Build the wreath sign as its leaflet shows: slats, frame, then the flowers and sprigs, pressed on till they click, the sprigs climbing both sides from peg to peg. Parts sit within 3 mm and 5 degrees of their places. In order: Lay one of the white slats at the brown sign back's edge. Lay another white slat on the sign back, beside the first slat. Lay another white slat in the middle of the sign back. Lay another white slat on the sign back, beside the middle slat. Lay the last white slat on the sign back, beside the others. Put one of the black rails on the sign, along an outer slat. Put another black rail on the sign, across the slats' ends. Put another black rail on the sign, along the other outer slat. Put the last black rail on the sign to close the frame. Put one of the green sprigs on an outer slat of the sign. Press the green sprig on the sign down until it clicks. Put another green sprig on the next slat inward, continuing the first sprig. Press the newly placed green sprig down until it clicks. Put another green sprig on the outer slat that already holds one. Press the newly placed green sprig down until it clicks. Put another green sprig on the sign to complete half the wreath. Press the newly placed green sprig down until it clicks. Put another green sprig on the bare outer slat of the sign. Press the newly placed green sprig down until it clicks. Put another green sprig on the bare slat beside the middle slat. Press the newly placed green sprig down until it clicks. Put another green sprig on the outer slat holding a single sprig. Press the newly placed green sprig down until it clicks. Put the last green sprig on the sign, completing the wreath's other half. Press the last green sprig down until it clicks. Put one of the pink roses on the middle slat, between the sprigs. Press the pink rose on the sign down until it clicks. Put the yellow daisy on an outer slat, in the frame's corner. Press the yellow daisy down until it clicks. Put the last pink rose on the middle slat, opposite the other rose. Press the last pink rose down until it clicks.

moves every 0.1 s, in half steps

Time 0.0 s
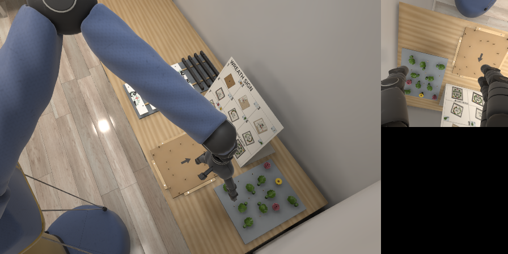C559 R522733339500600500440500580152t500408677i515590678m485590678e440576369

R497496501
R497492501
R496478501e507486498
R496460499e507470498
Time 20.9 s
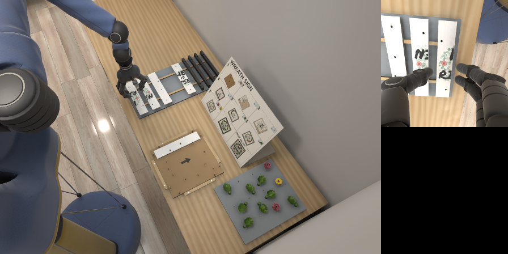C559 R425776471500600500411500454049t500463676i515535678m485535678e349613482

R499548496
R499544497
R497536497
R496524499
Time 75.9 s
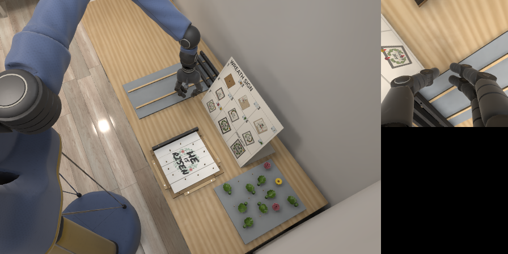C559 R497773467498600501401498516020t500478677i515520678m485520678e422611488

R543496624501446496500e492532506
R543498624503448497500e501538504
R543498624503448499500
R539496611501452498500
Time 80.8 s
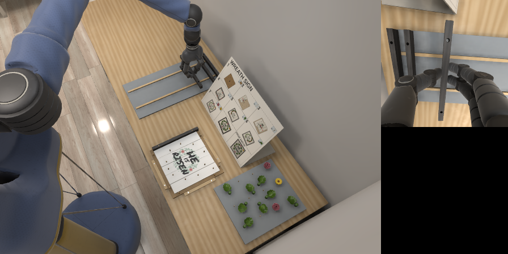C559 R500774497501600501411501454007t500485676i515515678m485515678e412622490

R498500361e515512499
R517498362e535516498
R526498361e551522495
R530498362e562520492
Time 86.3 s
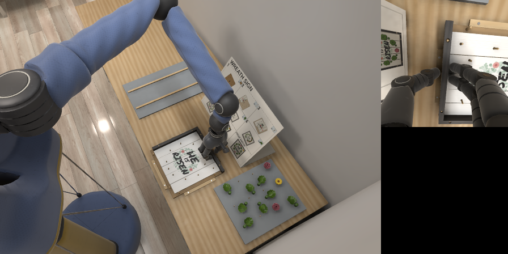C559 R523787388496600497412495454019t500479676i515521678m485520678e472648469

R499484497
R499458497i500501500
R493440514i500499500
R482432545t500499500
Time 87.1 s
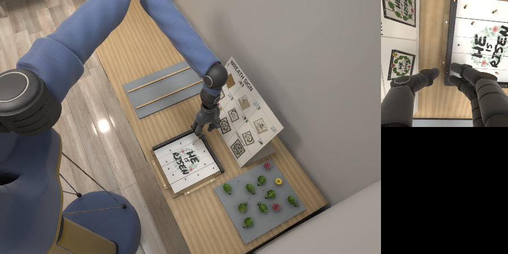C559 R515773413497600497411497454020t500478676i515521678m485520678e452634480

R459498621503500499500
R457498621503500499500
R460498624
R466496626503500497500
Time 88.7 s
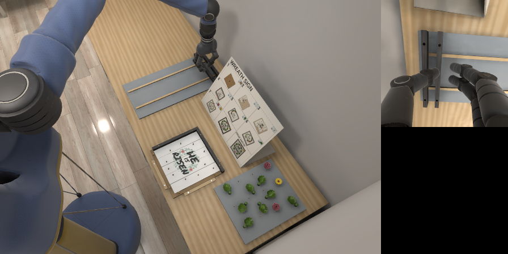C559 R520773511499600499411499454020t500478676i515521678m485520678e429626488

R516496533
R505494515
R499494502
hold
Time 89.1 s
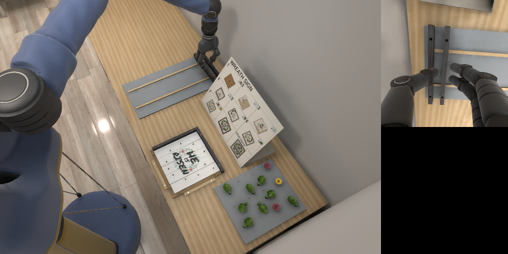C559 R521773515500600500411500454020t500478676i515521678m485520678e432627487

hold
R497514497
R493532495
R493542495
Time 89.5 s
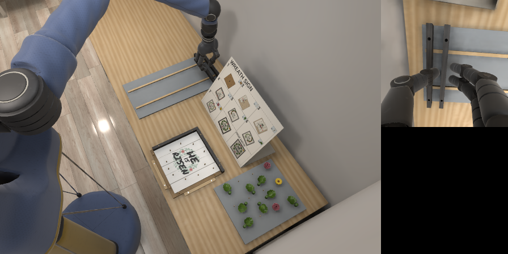C559 R521778514500600500411500454020t500478676i515521678m485520678e432629487

R493542495
R494532494
R492520493
hold
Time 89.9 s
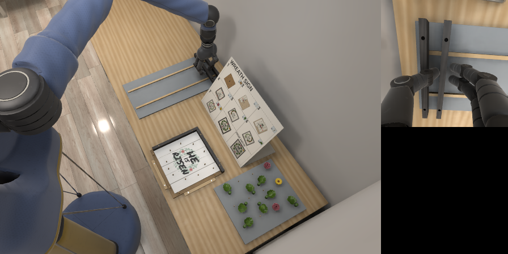C559 R520785514500600500411500454020t500478676i515521678m485520678e432635487

hold
hold
hold
Rt500504500i500496500m500497500
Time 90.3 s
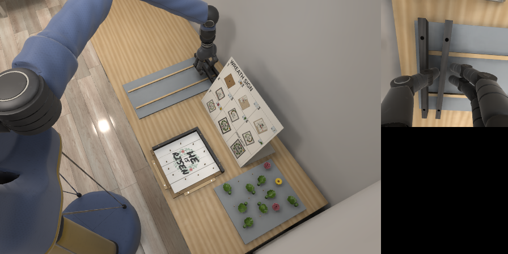C559 R520784514500600500411500454020t500478676i515521678m485520678e432635487

Rt500505500m500496500
Ri500495500
Rt500505500i500495500m500496500
Rt500499500i500501500m500496500
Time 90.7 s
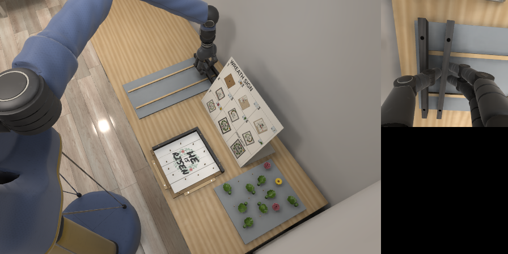C559 R520784514500600500411500454012t500482677i515517678m485516678e432635487

Rt500499500i500501500
Rt500507497i500494498m500497499
Rt500520492i500485495m500489496
Rt500529485i500477490m500481491
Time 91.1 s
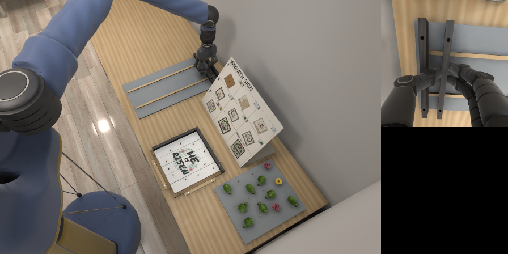C559 R520784514500600500411500454009t500484676i515516678m485515678e432635487

Rt500530484i500476489m500478489
Rm500477489
Ri500476489
hold
R497490497
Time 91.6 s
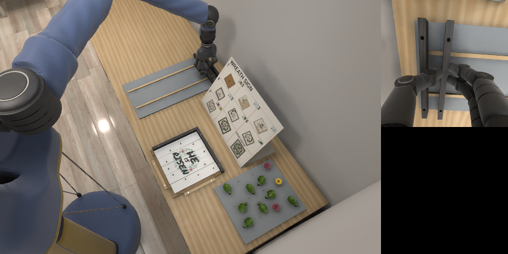C559 R520784514500600500411500454007t500485676i515516678m485515677e432635487

R497480497
R499458497
R492444493500502500500
R459450466500506500500e468458508
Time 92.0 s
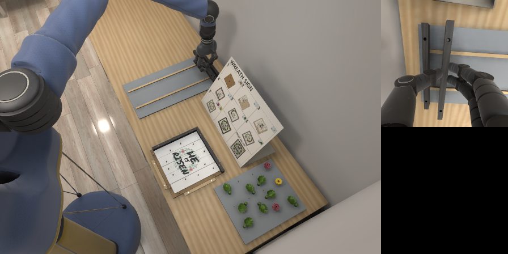C559 R519776513500600501411500455007t500485676i515516678m485515677e430630488

R425468435500510500500
R417484405500516500500
R430494386498524499500
R452498373497530501500
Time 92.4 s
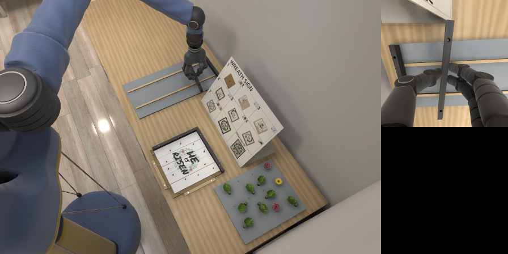C559 R503774492501600501405501468007t500485676i515516678m485515677e416621490

R470498368497536501500
R483498362499540502500e523488495
R487498362499540502500e536490494
R492496361497540501500e548496491
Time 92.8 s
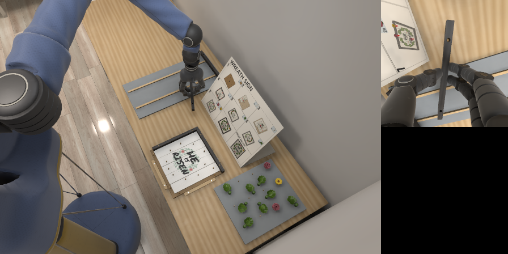C559 R500774464500600501400500495007t500485676i515516678m485515677e418618489

R496494363497542501500e559500489
R496498361498542499500e564510487
R498498361498542499500e574508484
R500498362498542499500e581512480
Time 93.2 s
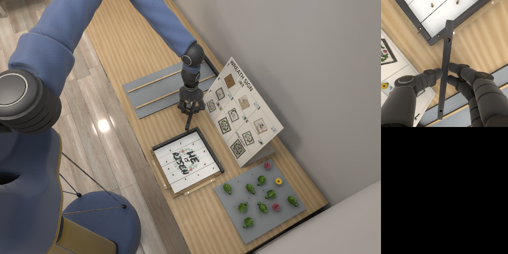C559 R500774435501600500403500526007t500485676i515516678m485515677e431617487

R500496362499542502500e589516476
R499498360499542502500e595524470
R500496362497542501500e600524463
R499496364498540499500
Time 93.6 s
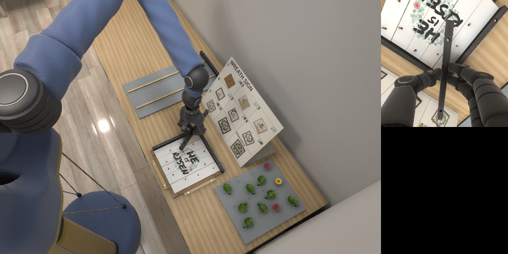C559 R500774407500600500416500554007t500485676i515516678m485515677e451620480

R500496362500540500500
R499496360500542500500
R500496362500542500500
R499496366500542500500
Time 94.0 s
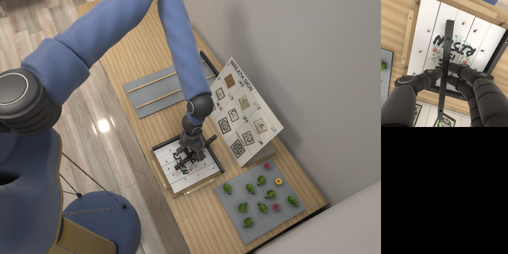C559 R500774378500600500436500577007t500485676i515516678m485515677e475626467

R498498368499540502500t500528486i500475489m500477489
R500504381499532502500
R499510400500522500500
R499516425500512500500
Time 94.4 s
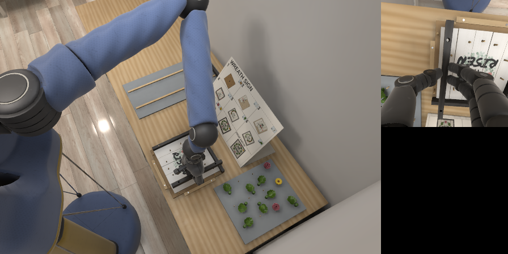C559 R500776355500600500453500588007t500485676i515515678m485514677e497632449

R498516446
R497510473
R497502490498500499500
hold
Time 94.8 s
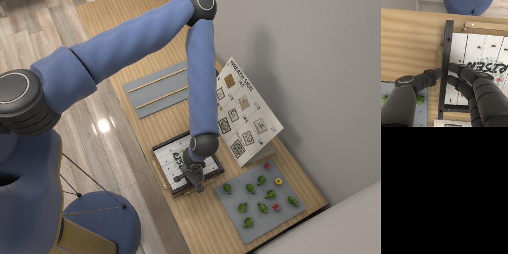C559 R500778350500600500454500589007t500485676i515515678m485515677e503635443

hold
hold
hold
hold
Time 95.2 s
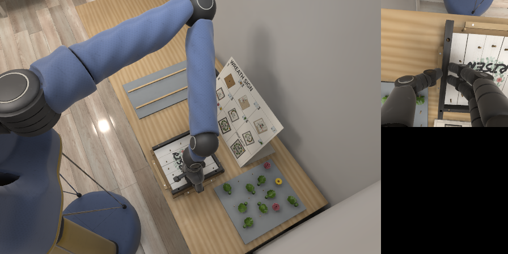C559 R500778350500600499454500589007t500485676i515515678m485515677e503635443

R497498497
hold
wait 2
R498506495506498502500
R498514493509496503500
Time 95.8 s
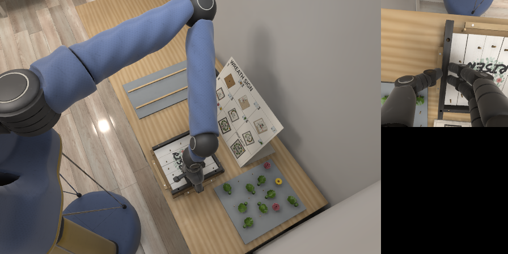C559 R500779350499600500454499589007t500485676i515515678m485515677e505636441

R498514493508496503500
R499508497
R498506499
R496504501
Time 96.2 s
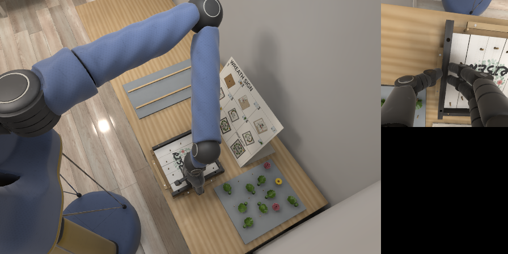C559 R500782349498600504452496588007t500485676i515515678m485515677e508637437

R496502499t500527486m500476488
R499500497
hold
hold
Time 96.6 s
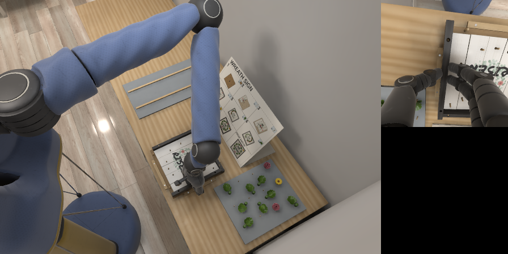C559 R500782349498600504452496588007t500485676i515515678m485514677e508637437

R498502499493500495500
R497508501487500493500
R497508503486498493500
R497506501489498494500
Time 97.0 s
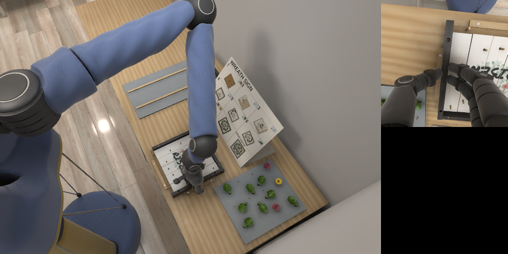C559 R500784350501600497452503587007t500485676i515515678m485514677e502638443

R499506497
R499508496
R501508492509500505500
R501506492518500509500
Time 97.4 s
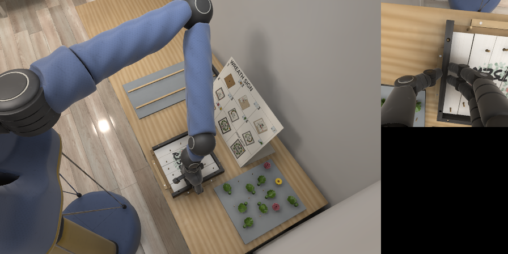C559 R500785350501600497452503587007t500485676i515515678m485514677e503639443

R503502492514500507500
R500498494508500503500
hold
hold
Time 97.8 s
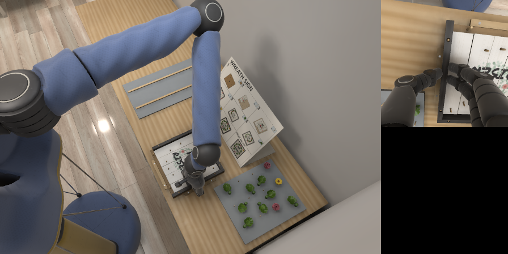C559 R500786349498600504452496587007t500485676i515515678m485514677e509639435

Rt500521490i500481492m500482492
Rt500507497i500493498m500494498
Rt500499500i500501500m500501500
Rt500498500i500502500m500502500
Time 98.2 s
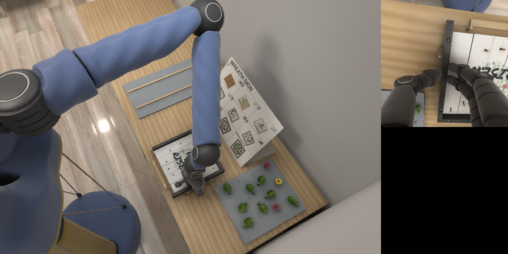C559 R500786349498600504452495587010t500484676i515516678m485515678e509639435

Rt500497500i500503500m500503500
Rt500497500i500503500m500503500
hold
hold
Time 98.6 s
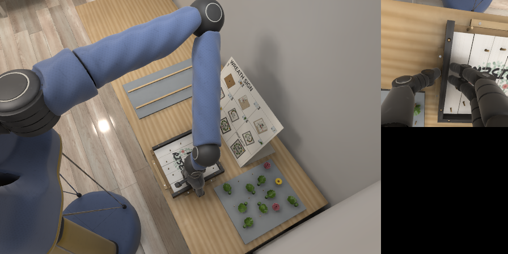C559 R500786349498600504452496587017t500480676i515520678m485519678e509639435

Rt500499500
Rt500498500m500501500
R498494499
R498472499m500501500
R499448504500498500500
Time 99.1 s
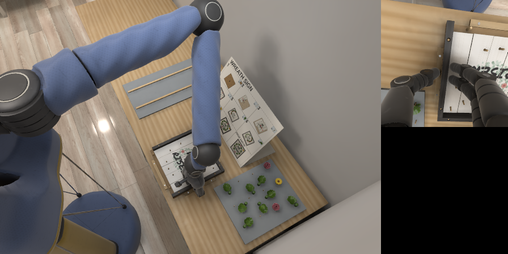C559 R500784349498600504452496587020t500478676i515520678m485520678e509638436

R492436533500490500500m500501500
R488440570501478498500
R485460603501468498500
R482484623499462497500
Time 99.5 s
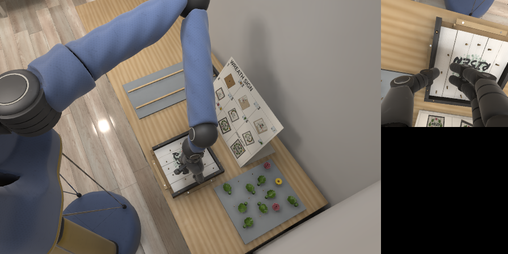C559 R499773362498600503440496580020t500478676i515520678m485521678e495630451

R480498633499460497500
R481498631501460498500e365480600
R482498629501460498500e365478588
R482498629501460498500e364476577
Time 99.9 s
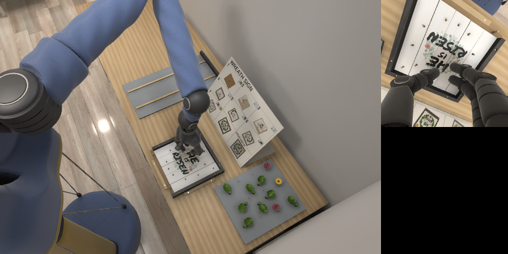C559 R495773390499600502419498559020t500478676i515520678m485521678e468624472

R483498632501460498500
R487498631499460497500
R492498631498460499500
R498498631500462500500
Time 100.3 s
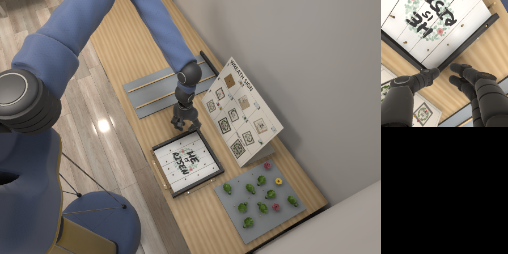C559 R493773418499600501406499533020t500478676i515520678m485521678e440620484

R504496631501462498500
R511496631501464498500e424488518
R518496629501466498500e443492512
R527498628501466498500e461500507
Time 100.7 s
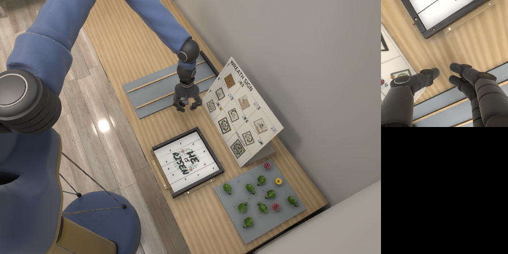C559 R495773446500600500400499508020t500478676i515520678m485521678e423616488

R534498627501468498500
R541498625500470500500
R548496621502472501500
R553496619503472499500
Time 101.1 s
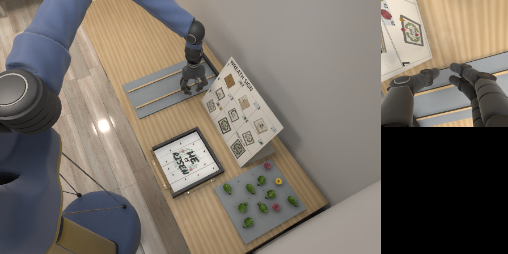C559 R504773473499600499401499485020t500478676i515520678m485521678e420618489

R558496616503474499500
R562496613503476499500
R565496610503478499500
R566496606503480499500
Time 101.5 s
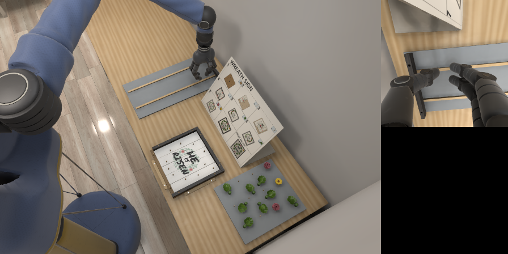C559 R517773498499600499406499467020t500478676i515520678m485521678e427623488

R560496594503482499500
R552496580503484499500
R538496560503488499500
R527494544504492499500
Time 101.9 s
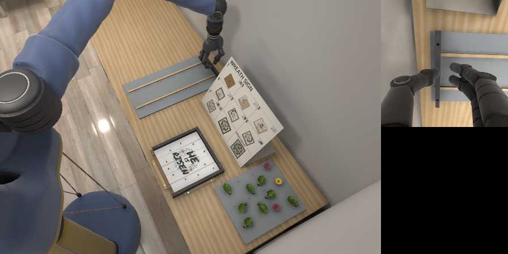C559 R528773516499600499410499456020t500478676i515520678m485521678e438628485

R513496522504496499500
R504496506503498499500
hold
hold
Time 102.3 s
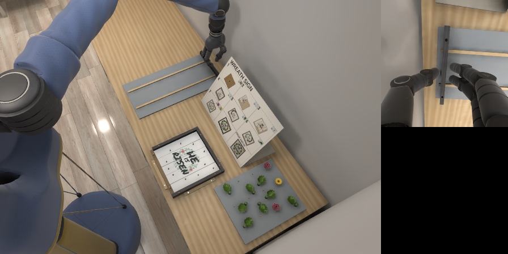C559 R530773519500600500411500454020t500478676i515520678m485521678e441629485

R499514497
R499532496
R499544496
R499540497
